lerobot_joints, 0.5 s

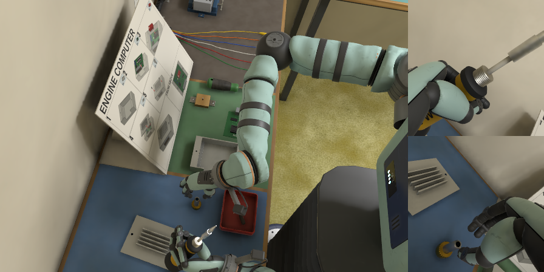R joints 81 34 -83 107 69 -100 128, 477 -11 881, 0 -1 -100, 100 0 0, 25, tips 12 20 104, 18 58 105, 4 58 105. L joints 18 38 -42 118 103 51 -15, 500 115 986, 66 -74 13, -72 -68 -15, 0, tips 12 -40 100, 17 -35 102, 3 -37 102. Torso joints 248. Base. Camera 458 321 1736, 3 -51 -86, -98 -17 6
{"right_j1.pos": 80.9, "right_j2.pos": 33.6, "right_j3.pos": -83.1, "right_j4.pos": 107.5, "right_j5.pos": 69.0, "right_j6.pos": -99.6, "right_j7.pos": 128.0, "right_grip.pos": 31, "right_thumb_x.pos": 12.3, "right_thumb_y.pos": 20.4, "right_thumb_z.pos": 104.3, "right_index_x.pos": 17.9, "right_index_y.pos": 57.6, "right_index_z.pos": 105.2, "right_middle_x.pos": 3.8, "right_middle_y.pos": 58.3, "right_middle_z.pos": 105.3, "left_j1.pos": 18.4, "left_j2.pos": 38.0, "left_j3.pos": -41.8, "left_j4.pos": 118.2, "left_j5.pos": 103.3, "left_j6.pos": 50.9, "left_j7.pos": -14.6, "left_grip.pos": 0, "left_thumb_x.pos": 11.6, "left_thumb_y.pos": -40.2, "left_thumb_z.pos": 100.5, "left_index_x.pos": 17.1, "left_index_y.pos": -34.7, "left_index_z.pos": 102.2, "left_middle_x.pos": 3.4, "left_middle_y.pos": -37.0, "left_middle_z.pos": 102.3, "t1.pos": 248.3, "forward.pos": 0.0, "left.pos": 0.0, "turn_left.pos": 0.0}

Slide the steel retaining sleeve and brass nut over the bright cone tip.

{"right_j1.pos": 77.8, "right_j2.pos": 32.0, "right_j3.pos": -84.6, "right_j4.pos": 105.0, "right_j5.pos": 64.3, "right_j6.pos": -97.2, "right_j7.pos": 127.3, "right_grip.pos": 31, "right_thumb_x.pos": 12.5, "right_thumb_y.pos": 21.1, "right_thumb_z.pos": 104.4, "right_index_x.pos": 17.9, "right_index_y.pos": 58.1, "right_index_z.pos": 105.0, "right_middle_x.pos": 3.8, "right_middle_y.pos": 58.4, "right_middle_z.pos": 105.3, "left_j1.pos": 18.4, "left_j2.pos": 38.0, "left_j3.pos": -41.8, "left_j4.pos": 118.2, "left_j5.pos": 103.4, "left_j6.pos": 51.0, "left_j7.pos": -14.8, "left_grip.pos": 0, "left_thumb_x.pos": 26.4, "left_thumb_y.pos": -69.2, "left_thumb_z.pos": 79.8, "left_index_x.pos": 14.3, "left_index_y.pos": -9.3, "left_index_z.pos": 81.6, "left_middle_x.pos": 4.9, "left_middle_y.pos": -28.0, "left_middle_z.pos": 96.4, "t1.pos": 248.3, "forward.pos": 0.1, "left.pos": 0.0, "turn_left.pos": 0.0}
